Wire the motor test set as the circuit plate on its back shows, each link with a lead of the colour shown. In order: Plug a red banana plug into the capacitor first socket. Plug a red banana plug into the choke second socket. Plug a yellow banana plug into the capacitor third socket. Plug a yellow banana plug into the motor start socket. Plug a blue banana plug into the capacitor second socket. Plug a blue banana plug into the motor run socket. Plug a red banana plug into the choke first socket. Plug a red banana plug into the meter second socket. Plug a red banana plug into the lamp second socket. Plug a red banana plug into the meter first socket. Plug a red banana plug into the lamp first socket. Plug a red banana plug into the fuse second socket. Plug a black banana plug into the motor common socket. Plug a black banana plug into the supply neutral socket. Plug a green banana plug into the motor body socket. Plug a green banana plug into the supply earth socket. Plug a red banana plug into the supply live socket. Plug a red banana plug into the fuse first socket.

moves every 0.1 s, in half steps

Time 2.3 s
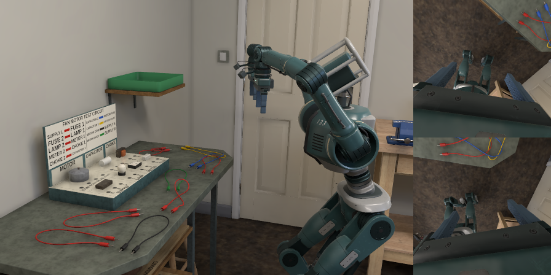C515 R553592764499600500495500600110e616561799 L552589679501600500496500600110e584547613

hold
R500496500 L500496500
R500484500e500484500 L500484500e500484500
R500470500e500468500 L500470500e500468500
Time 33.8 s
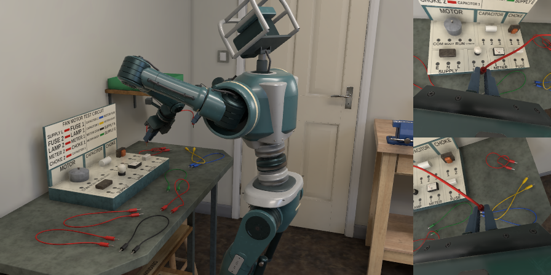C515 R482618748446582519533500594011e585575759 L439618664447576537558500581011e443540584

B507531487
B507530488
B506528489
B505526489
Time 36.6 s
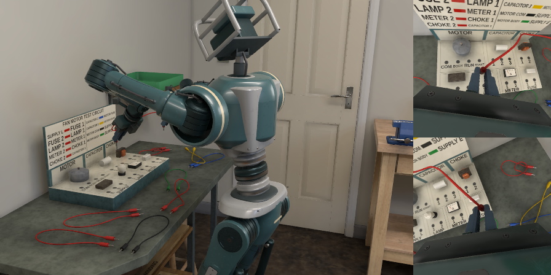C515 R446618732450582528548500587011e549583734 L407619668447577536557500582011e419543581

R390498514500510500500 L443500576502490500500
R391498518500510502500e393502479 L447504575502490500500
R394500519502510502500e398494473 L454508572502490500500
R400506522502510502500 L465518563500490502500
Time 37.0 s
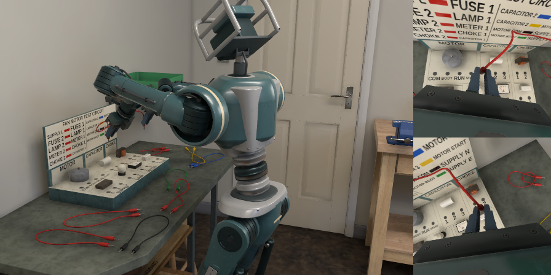C515 R424618735453582531555500584011e526584730 L397620684445577533551500586011e422549594

R411514522502510502500 L470530552500492502500
R433528519500508502500 L482542537500494502500
R452544513500506502500 L491554525500494500500e516538535
R473562508502506502500 L501564512e513536530
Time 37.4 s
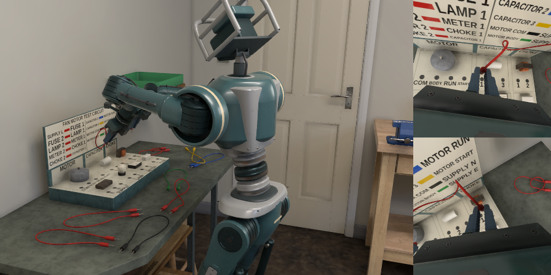C515 R410625739454582534559500580011e511585723 L394630691443577530546500589011e425558604

R491574504 L505570505500496502500
R504578501500504502500 L506568499
R510580500 L508564498502498500500
R508566498 L504550499
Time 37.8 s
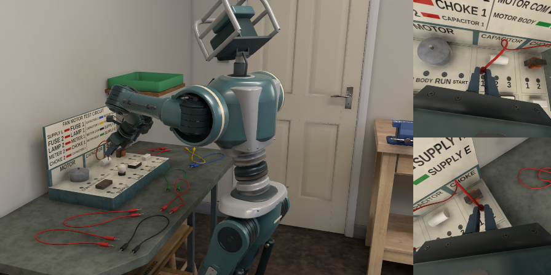C515 R411641739454582536562500579011e511593720 L395644691443577529545500589011e427566607

R503550497500502500500 L504540499
R502532500 L502524500
R502518500 L500512500
L500504500
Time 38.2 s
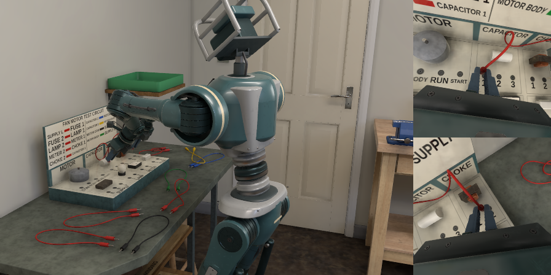C515 R411647739455582536562500578011e511596719 L395648691443577529545500589011e427570608

hold
hold
R503504503 L503504503
R506508509 L506508509498500500500
R507510513 L508512510
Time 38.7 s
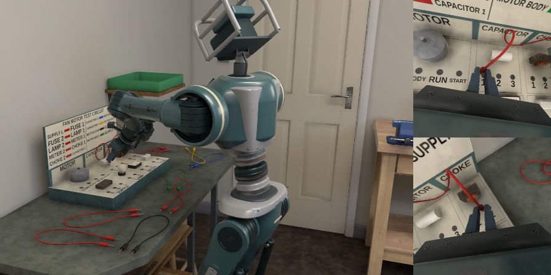C515 R412648739455582536562500578011e512597719 L396649691443577529545500589011e428571609

R507508513 L506512511
R506508509 L506510511e511506514
R506510509e505496505 L504510509498500500500
R503510505 L503510505
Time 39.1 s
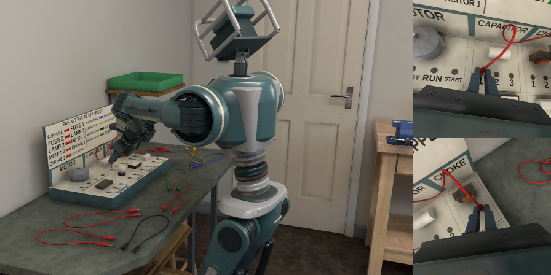C515 R413650741455582536562500578011e513597720 L397652694442577528545501589011e431573612

R501508504 L500510502
R500510498 L500510500e499516496
R500508498 L500510498e496518493
R500508498 L500508498e497516495
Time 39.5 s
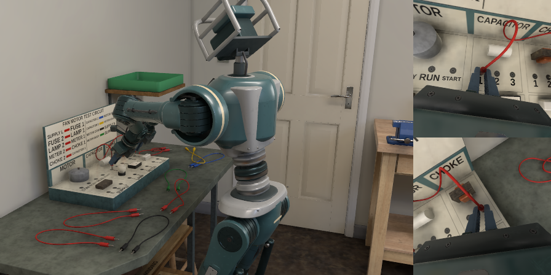C515 R413652742455582536562500578011e513597719 L398654694443577528545501589011e431576612

R500508500 L500506498e500506498
R500506502 L500506500e502502502
R502506502 L500508502e503508503
R502508500 L500508502e502508502
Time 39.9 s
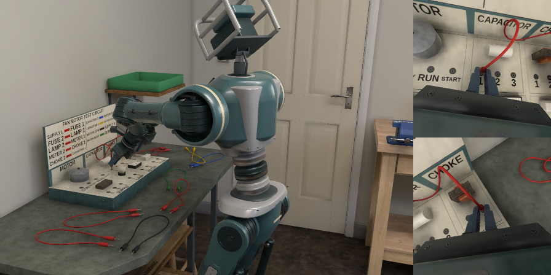C515 R413653742454581536562500578011e513597719 L397655694442576528545501589011e431578612

R500508500 L500508500
hold
hold
L500510500
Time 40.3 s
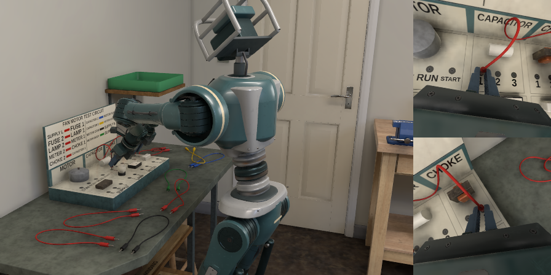C515 R413653742454581536562500578011e512598719 L397655694442577528545501589011e431578612

L500518500
L500524500
L500526500
L500528500
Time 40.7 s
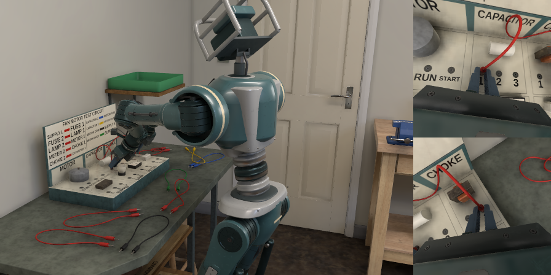C515 R413653742454581536562500578011e512598719 L397657694441576528545501590011e432580612

L500532500
L500530500499500496500
hold
hold
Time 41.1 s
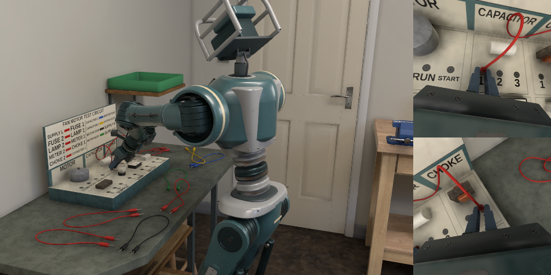C515 R413653742454581537562500578011e512598719 L397658694441576528544501590011e432581613

R500512498 L500516500
R498520498 L500508500
R500524498 L500502500
R500522498 L500496500
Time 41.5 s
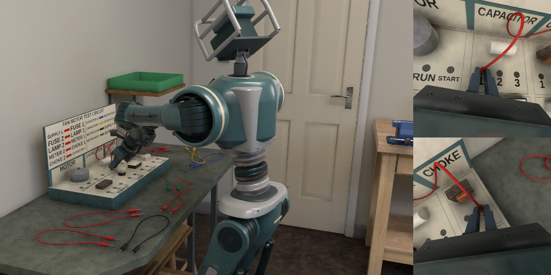C515 R413655742454581537562500578011e512599718 L397658694442577528545501589011e432581612

R500526500
R500528500
R500524500
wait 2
R500516500
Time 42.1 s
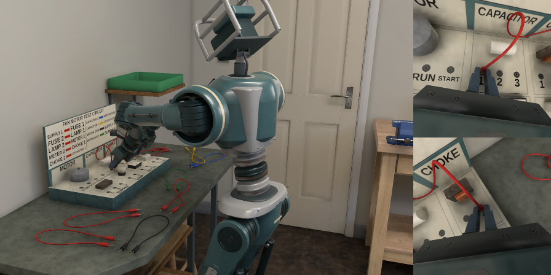C515 R413656742454581537562500578011e512599718 L397658694443577528545501589011e432581612

R500506498
R500500498
R500496498
hold
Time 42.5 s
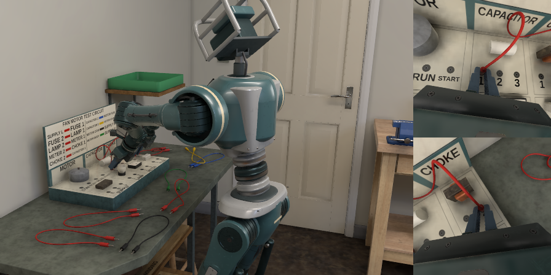C515 R413656742455581536562500578011e512599718 L397658694443577528545501590011e432581612

hold
R500496498500498500515 L500496500500500500514
hold
R500496500500500500500
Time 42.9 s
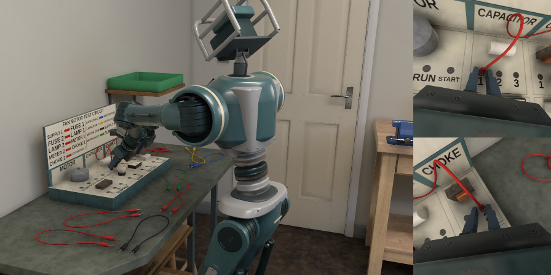C515 R413656742454581536562500579024e512599718 L397658694443577528545501590022e432580612

hold
R502496500 L503498497
R505488495 L507490494
R512472491 L514474491
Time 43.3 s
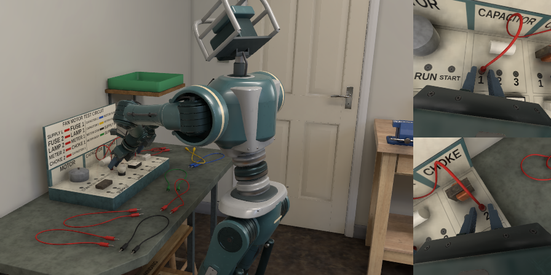C515 R413655741454581536562500579026e513599719 L398657693443577528545501589025e431579611

R521456485 L524456487e485454489
R534442478500498498500 L531444475500502498500
R548436469497496497500 L532438460497504497500
R562438464495492495500 L531438444496506493500
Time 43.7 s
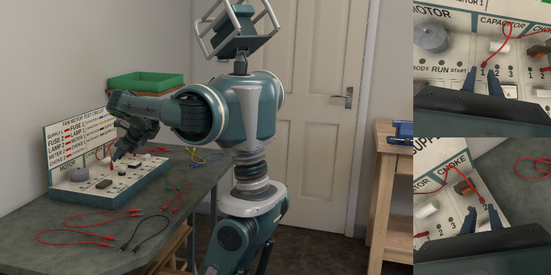C515 R420643737455582535561500579026e520595724 L404646688444578528546501589025e426568606

R571440460494490493500 L528436430496508491500
R583440457494488491500 L529436416494512489500e463432418
R588444454494486491500e566468530 L530438412493514487500e470434412
R594448455494486491500e572464527 L533442407491514488500e475442407
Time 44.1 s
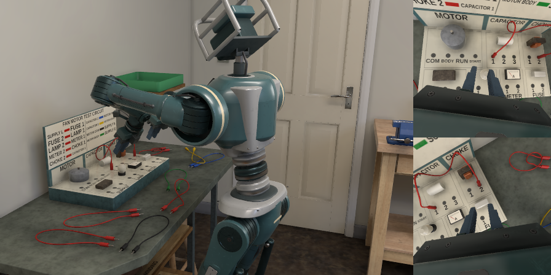C515 R437631728456585528554500584026e534589731 L409632672452583530553500585025e418555590

R599454456494486489500 L537448406491514488500e481454404
R599458458494486489500 L538454404491514486500e487460403
R596464460494486489500 L537460408491514486500e494466407
R579470468494488491500 L531468426491512488500e500474424
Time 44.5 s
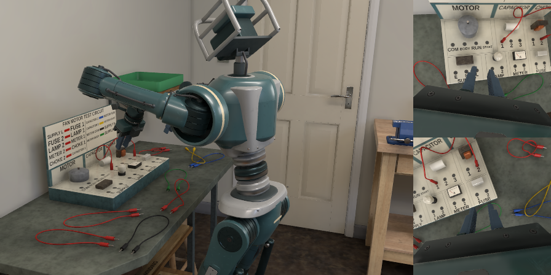C515 R457622719459589521545500589026e549583734 L417622652463588529561500579025e415546570

R556480477496492493500 L523480448492510492500e500486447
R530492487497496497500 L512490473e503490475
R511498495498498498500 L504498489e500498490
Le500500498
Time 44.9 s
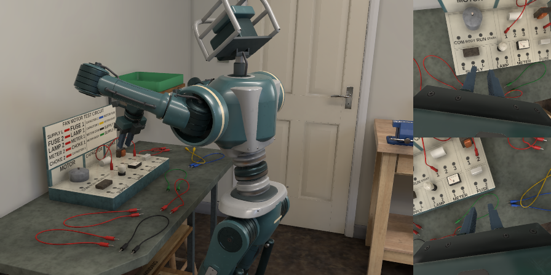C515 R465619716461590518541500591026e556580734 L420619645467590528565500576025e416544562

hold
hold
B500499500
B501496498
B502493497
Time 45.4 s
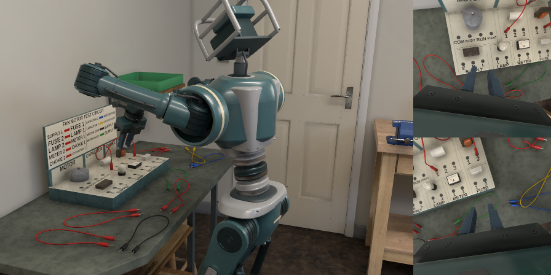C515 R466619716461591518541500591026e556580735 L420619645468590528565500576025e416544563

B504489495
B505485493
B506481491
B507478490
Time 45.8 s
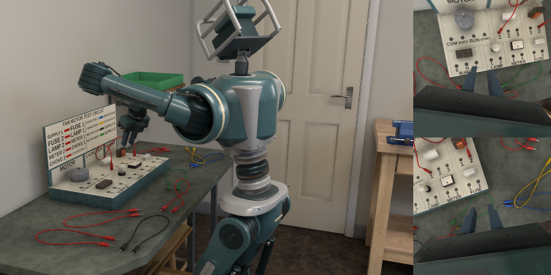C515 R469619723462591518543500590026e560580740 L423619653468590528566500575025e416544571

B508474489
B508471487
B509469486
B510467485
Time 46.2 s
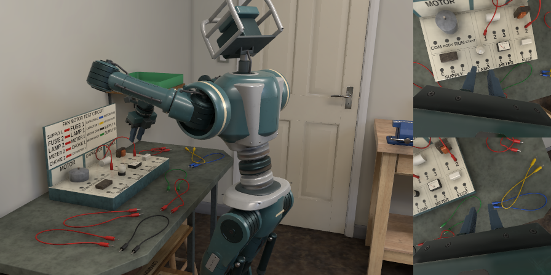C515 R477619737462591520546500589026e568580751 L428619669469590529569500572025e419544587

B511465484
B511463483
B511461482
B512460482
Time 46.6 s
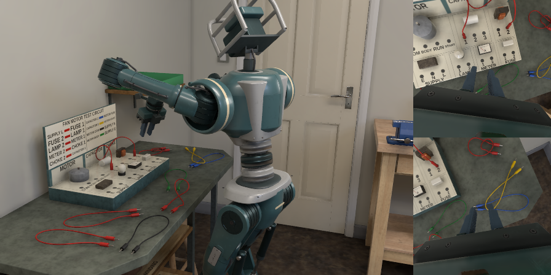C515 R489619755463591521551500586026e580580764 L436619690471590531573500569025e423544608

B512460482
B512460482
B512460482
B512460482
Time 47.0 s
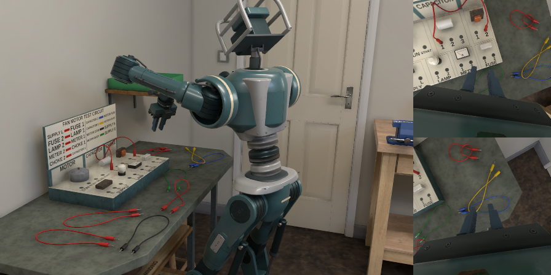C515 R502619774465591523555500583026e594580778 L446619711472590532576500565025e428544631

B511462482
B511464483
B511465484
B510466485
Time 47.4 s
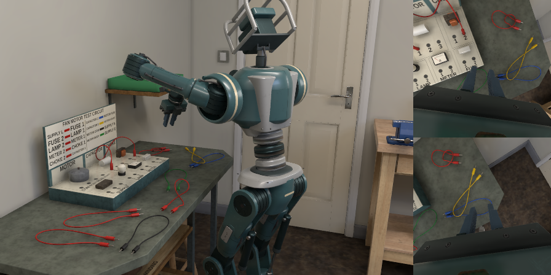C515 R515619791466591525559500580026e607580790 L456619731474590534579500561025e434544652

B509469486
B508473487
B508476489
B507478490
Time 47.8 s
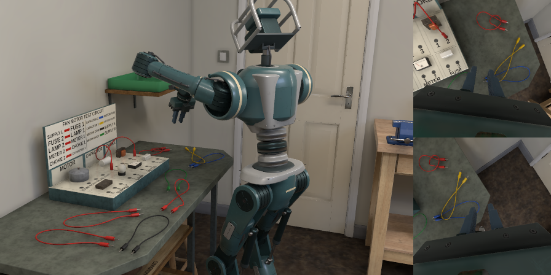C515 R526619804467591526562500578026e618580799 L465619746475590535582500558025e440544668

B506481492
B504485493
B503490495
B502493497
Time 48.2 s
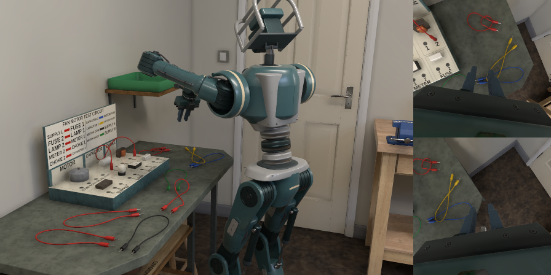C515 R532619810467591527564500577026e624580804 L470619754476590535583500556025e443544676

hold
hold
hold
hold
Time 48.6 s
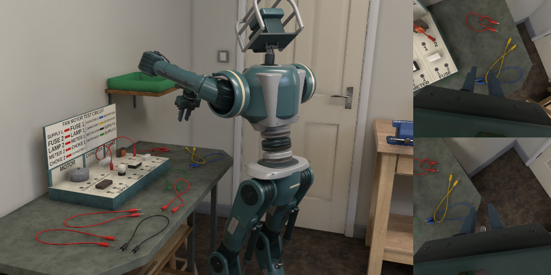C515 R532619811467591527564500577026e624580805 L470619755476590535583500556025e443544677

hold
hold
R500506492503492495524 L492502490500500500525
R500516480506482490500 L483506477
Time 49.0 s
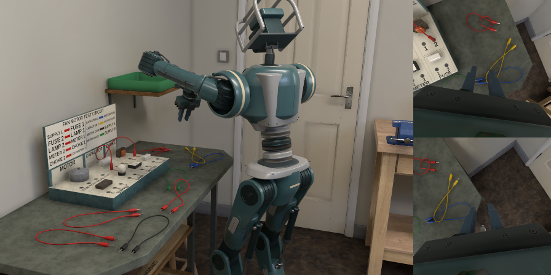C515 R533619811468591527563499578030e624580805 L469619754476590535583500556031e443544676

R496530462511466483500 L466514456
R494544446514450479500 L450520439
R494550438515442474500 L441524427e481522404
R494552436516438472500 L435524420e489520396
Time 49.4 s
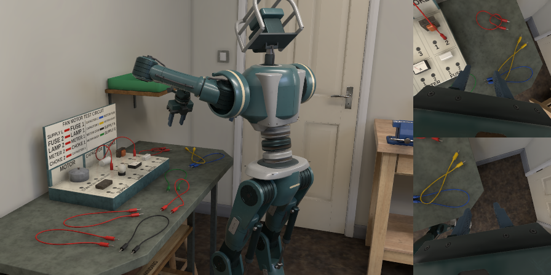C515 R532628801473593526534484593050e619583806 L460623743476590535583500556050e439548661

R491550441516438472500 L435524418e496528390
R486548448517438474500 L435524420e499552385
R476544458519438475500 L438526424e507556392
R468538468522440477500 L444522431
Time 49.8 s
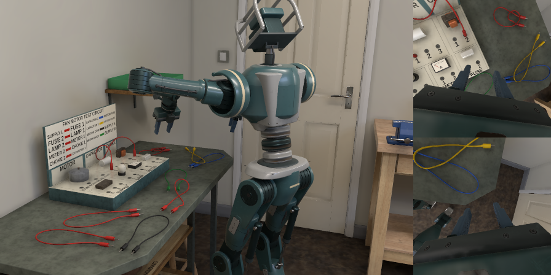C515 R528638790479594527486469594050e608587807 L447628726476590536583500556050e439557638

R459534480524440478500 L460516449
R451528490526442480500 L477510470
R441522503531444481500 L489504488
R433518513533444482500
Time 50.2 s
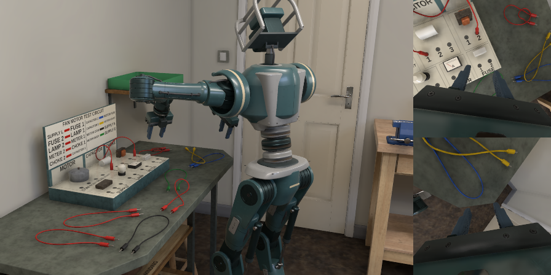C515 R518644787480591537444459572050e593589807 L441630719476590535583500556050e442561628

R424514525537446482500e421484493
R416510535541448481500
R407504543545450480500
R404500548547452479500 L500500500
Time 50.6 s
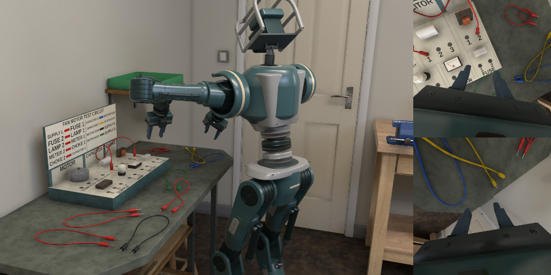C515 R501646794476581554417454532050e576586805 L441630719476590535583500556050e442561628

R403498550548456477500
R406500549550458475500
R416510545547460471500
R429522538545464470500e436498459
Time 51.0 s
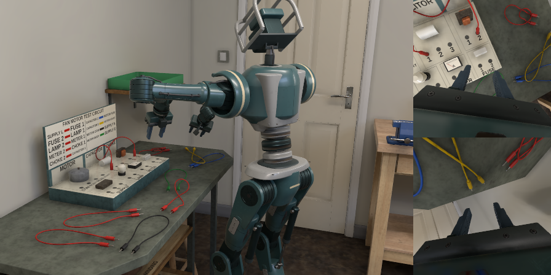C515 R481647804470564571406468489050e559583798 L441630719476590535583500556050e442561628

R447538528542468466500e441508456
R465548518536472468500
R482544510525478474500
R493530506515488482500
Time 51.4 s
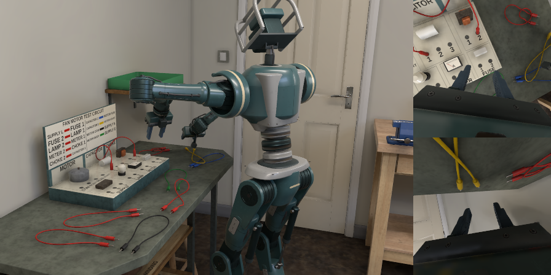C515 R473655809468551580406495465050e549587789 L441631719476590535583500556050e442561628

R500518502507494492500
hold
R502502500500500500500
R500500500
hold
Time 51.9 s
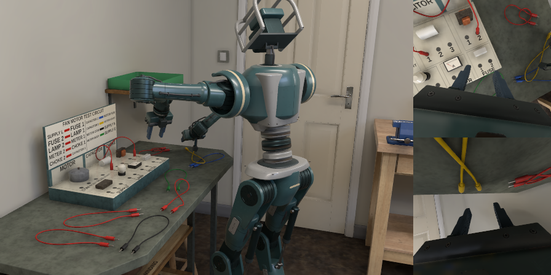C515 R473658809467550580407500462050e548588788 L441630719476590535583500556050e442561628

R500500500500500500472
R498506502
R497514507
R496528511
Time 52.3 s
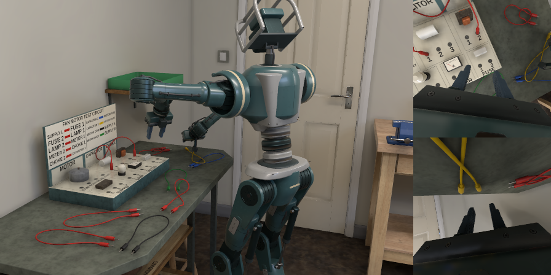C515 R472659810467550580407500462028e548589788 L441630719476590535583500556050e442561628

R495538513
R494542511
R495542507
R497534505
